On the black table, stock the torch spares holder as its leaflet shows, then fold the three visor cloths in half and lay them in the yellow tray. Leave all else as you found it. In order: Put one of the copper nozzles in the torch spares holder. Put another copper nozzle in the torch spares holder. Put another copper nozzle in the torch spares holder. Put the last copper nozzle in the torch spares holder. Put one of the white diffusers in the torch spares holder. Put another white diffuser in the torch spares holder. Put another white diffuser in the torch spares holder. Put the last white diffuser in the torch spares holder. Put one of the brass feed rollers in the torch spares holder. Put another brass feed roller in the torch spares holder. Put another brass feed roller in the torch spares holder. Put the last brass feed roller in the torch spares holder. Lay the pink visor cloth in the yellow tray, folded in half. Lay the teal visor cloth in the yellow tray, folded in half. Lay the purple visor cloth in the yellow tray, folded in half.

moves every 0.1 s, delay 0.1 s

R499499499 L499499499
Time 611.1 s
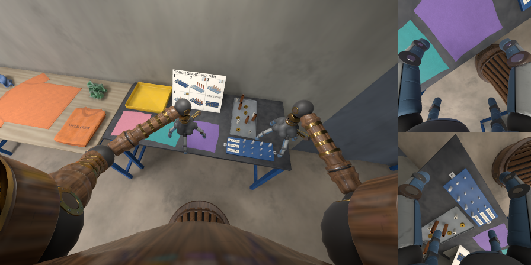C559 R618708362500600500400500503195t500390679i609500679m500609679r391500679e639645260 L481714369500600500600500497196t500610679i610500679m500390679r390500679e398650305

B502501499
B507503497
B515505495
B523508493
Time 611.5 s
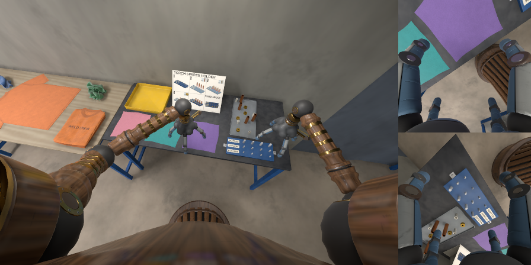C559 R617708363500600500400500503195t500390679i609500679m500609679r391500679e638645261 L481713369500600500600500497196t500610679i610500679m500390679r390500679e398650305

B529511490
B535513488
B539514486
B543515485
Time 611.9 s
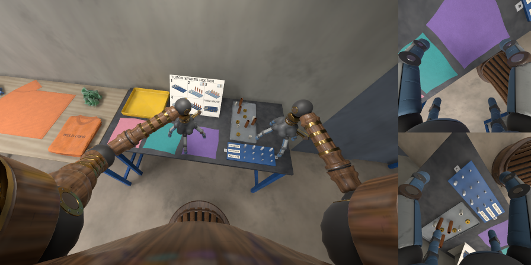C559 R617708363500600500400500503195t500390679i609500679m500609679r391500679e639645259 L481714369500600500600500497196t500610679i610500679m500390679r390500679e399650303

B545516484
B546517484
B546517484
B545516485
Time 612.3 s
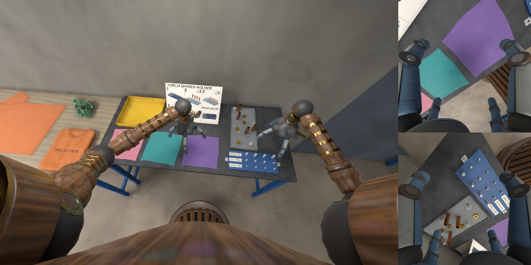C559 R618708362500600500400500503195t500390679i609500679m500609679r391500679e639645258 L481714369500600500600500497196t500610679i610500679m500390679r390500679e399650302

B542515486
B538514487
B533512488
B527510490
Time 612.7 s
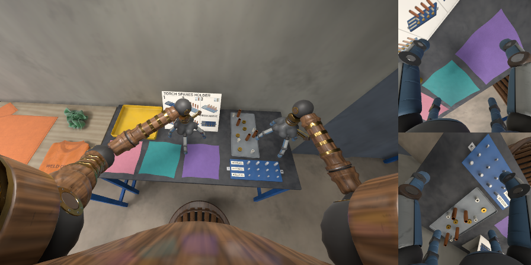C559 R618708361500600500400500503195t500390679i609500679m500609679r391500679e639645257 L481714368500600500600500497196t500610679i610500679m500390679r390500679e399650302

B521508493
B514505495
hold
hold
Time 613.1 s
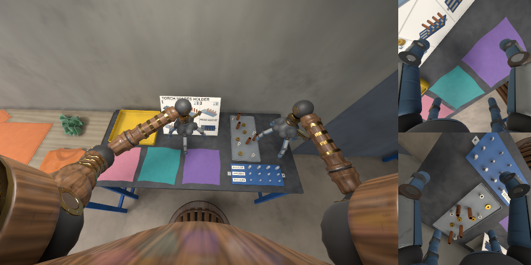C559 R618708361500600500400500503195t500390679i609500679m500609679r391500679e639645258 L481714368500600500600500497196t500610679i610500679m500390679r390500679e399650303

hold
hold
hold
hold
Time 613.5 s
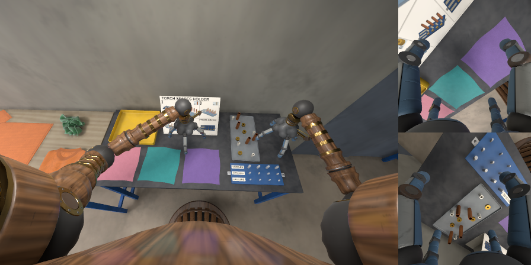C559 R618708362500600500400500503195t500390679i609500679m500609679r391500679e638645260 L481713369500600500600500497196t500610679i610500679m500390679r390500679e398650306

hold
hold
hold
hold
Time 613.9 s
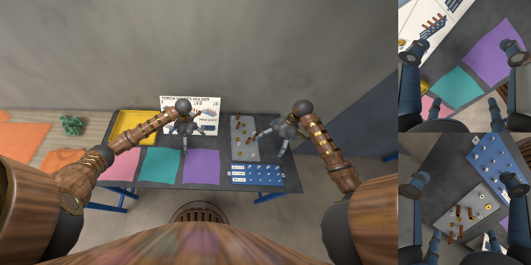C559 R618708362500600500400500503195t500390679i609500679m500609679r391500679e639645259 L481714368500600500600500497196t500610679i610500679m500390679r390500679e398650305

hold
hold
Re501503505 L499499500e501503504
R498498500e502506505 Le500506505
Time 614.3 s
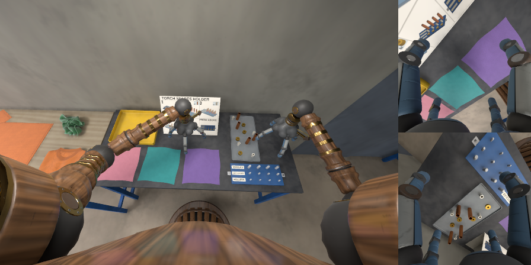C559 R618708362500600500400500503195t500390679i609500679m500609679r391500679e638645260 L481713369500600500600500497196t500610679i610500679m500390679r390500679e398650305

Re503507505 Le500508505
Re503507505 Le500508505
Re503509505 Le500509505
Re504510505 Le500511506
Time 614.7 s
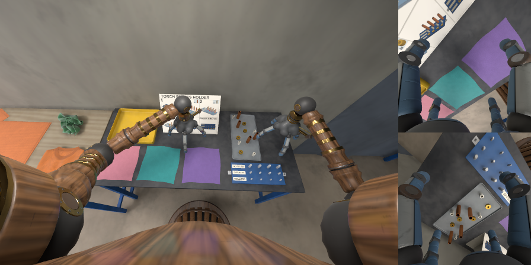C559 R617703362500600500400500503195t500390679i609500679m500609679r391500679e640643260 L481708369500600500600500497196t500610679i610500679m500390679r390500679e398648306

Re504511506 Le500512507
Re504512506 Le500512508
Re504513507 Le500513508
Re505513507 Le500514508
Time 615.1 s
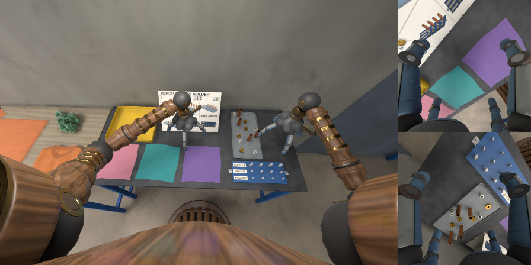C559 R618695362500600500400500503195t500390679i609500679m500609679r391500679e641640261 L481701369500600500600500497196t500610679i610500679m500390679r390500679e397646308

Re505513507 L499499498e501514508
Re505513507 Le501513508
Re505512508 Le501513509
Re505513508 Le501513509
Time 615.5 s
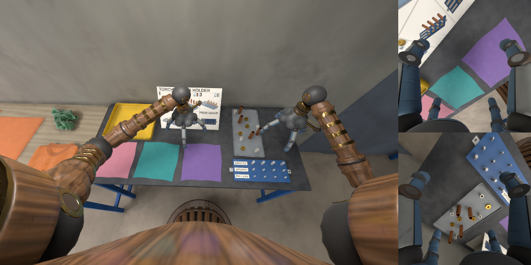C559 R618686362500600500400500503195t500390679i609500679m500609679r391500679e644638263 L481692369500600500600500497196t500610679i610500679m500390679r390500679e397644311

Re504513508 Le501513509
Re504512508 Le502513509
Re504512508 Le502513509
Re504512508 Le501513509
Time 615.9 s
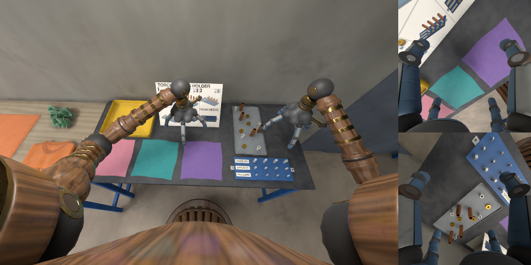C559 R618677362500600500400500503195t500390679i609500679m500609679r391500679e646635265 L481683369500600500600500497196t500610679i610500679m500390679r390500679e397641314

Re504512508 Le501512509
Re504511508 Le502512509
Re504511508 L499500499e502511509
R499500499e504511509 Le501511510
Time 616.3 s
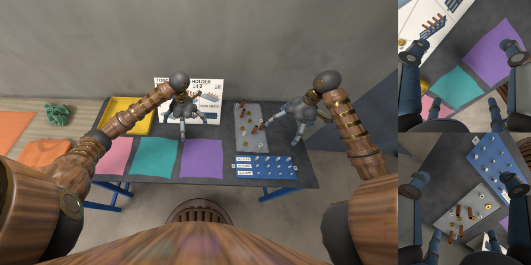C559 R618669362500600500400500503195t500390679i609500679m500609679r391500679e647631268 L481674369500600500600500497196t500610679i610500679m500390679r390500679e397638317

Re504509508 Le502509508
Re502506507 Le501506506
Re501504505 L499500499e500502506
Le499501505
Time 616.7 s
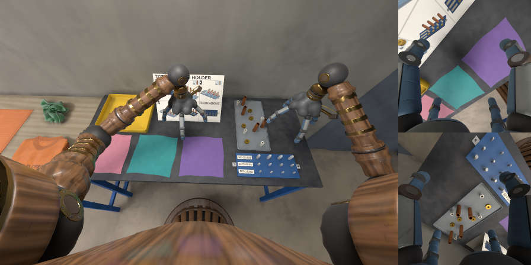C559 R618662362500600500400500503195t500390679i609500679m500609679r391500679e649629270 L481668368500600500600500497196t500610679i610500679m500390679r390500679e397636320

hold
L499500499
hold
hold
R496502501500502500500t500504500i496500500m500496500r504500500e501498504 L490501498e489493501
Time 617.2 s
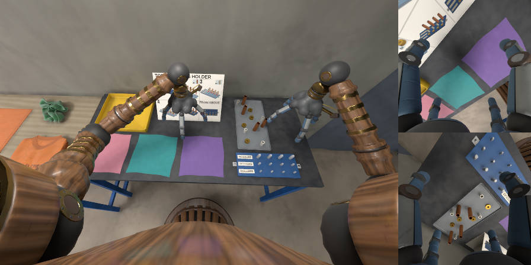C559 R618661362500600500400500503195t500390679i609500679m500609679r391500679e649629270 L481666369500600500600500497196t500610679i610500679m500390679r390500679e397635321

R493504503500505500500t500509500i491500500m500491500r509500500e502496506 L481501497e476486500
R491505504500506500500t500511500i489500500m500489500r511500500e502495507 L476501497e471482498
R490504504500506500500t500510500i489500500m500489500r511500500e501495507 L475501496e471481496
R490505504500506500500t500507500i489500500m500489500r511500500e500495508 L473501496e470480494
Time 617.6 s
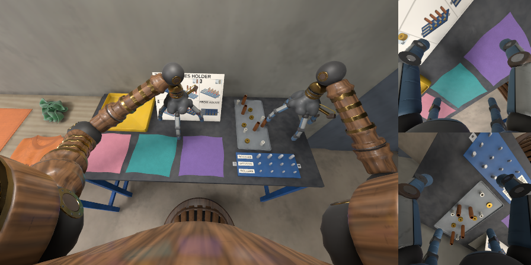C559 R615663364500600500400500510178t500401679i599500679m500599679r401500679e650626272 L474667368500600500600500497196t500610679i610500679m500390679r390500679e385627320

R490507505500506500500t500505500i489500500m500489500r511500500e501495508 L472501496e469478493
R490507506501507500500t500505500i489500500m500489500r511500500e503491508 L471502496e468473493
R489506506501508500500t500506500i489500500m500489500r511500500e505487509 L470502496e470477489
R488506506500508500500t500508500i489500500m500489500r511500500e505486510 L468501496e475489484
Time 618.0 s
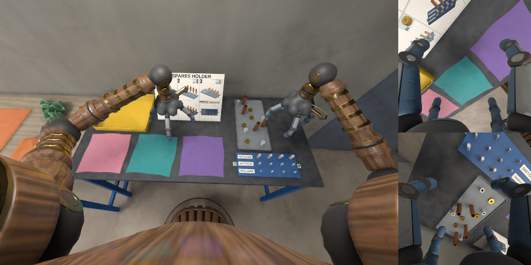C559 R612666366500600500402500519160t500408679i587500679m500587679r413500679e651624274 L463668366500600500600500497196t500610679i610500679m500390679r390500679e374619317

R488507506500507500500t500508500i489500500m500489500r511500500e505486511 L468501495e479497480
R488507506501508500500t500509500i489500500m500489500r511500500e505485511 L467502495e480499479
R489507506501508500500t500509500i489500500m500489500r511500500e504485511 L467502495e481499479
R488508506500508501500t500509500i488500500m500488500r512500500e502487513 L467502495e482498478
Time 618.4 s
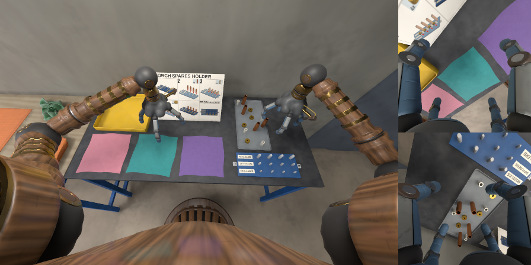C559 R607669369500600500405500531136t500418679i574500679m500574679r426500679e654618278 L450668365500600500600500497196t500610679i610500679m500390679r390500679e364616308

R488507507500508501500t500509500i488500500m500488500r512500500e497494513 L467502496e483497478
R489508507501508500500t500509500i488500500m500488500r512500500e493504511 L466502496e484497478
R488508506501508500500t500511500i488500500m500487500r513500500e491508511 L466502495e484497478
R488508506500509500500t500512500i487500500m500487500r513500500 L467502495e485496479
